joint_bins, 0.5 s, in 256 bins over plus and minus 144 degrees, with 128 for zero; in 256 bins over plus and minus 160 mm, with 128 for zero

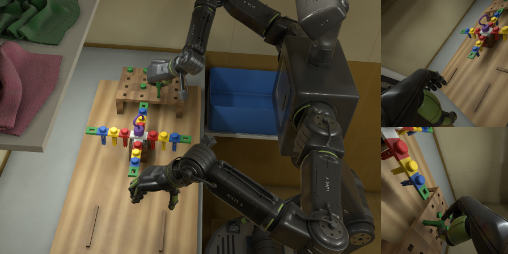R joints 109 34 -118 119 53 -94 76, 477 -213 151, 2 -57 -82, 100 1 1, 7, tips 15 30 124, 16 62 125, 7 44 70, -10 40 62, -21 40 56. L joints 96 84 -81 113 93 -67 4, 437 355 231, 0 2 -100, -90 44 1, 66, tips 15 -6 124, 21 -87 125, 4 -87 125, -13 -87 121, -27 -87 110. Torso joints 431. Base. Camera 388 1103 1161, -2 -74 -67, -100 -3 6

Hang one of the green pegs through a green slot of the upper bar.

133 127 133 124 130 138 110 0 129 129 128 128 128 128 128 128 125 128 129 125 128 128 126 128 128 128 128 128 128 128 175 128 128 128 128 128 128 128 128 128 128 128 128 128 128 128 129 128 128 128
